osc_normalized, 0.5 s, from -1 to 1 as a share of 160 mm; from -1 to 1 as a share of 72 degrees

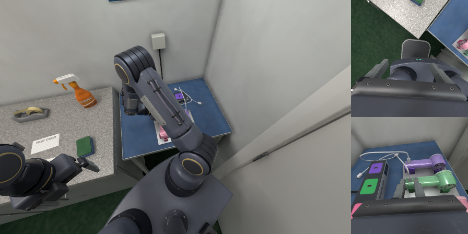R 363 -338 82, -42 -74 -53, -86 50 -2, 22. L 252 125 308, 0 0 -100, 2 -100 0, 110. Base. Head -45 58. Camera 22 -49 736, 38 -38 -85, -71 -71 0

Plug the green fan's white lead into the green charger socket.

[0.261, -0.242, 0.357, 0.091, -0.269, -0.108, 0.35, -0.003, 0.000, 0.001, 0.000, 0.000, 0.000, -1.00, 0.000, 0.000, 0.000, 0.000, 0.000]
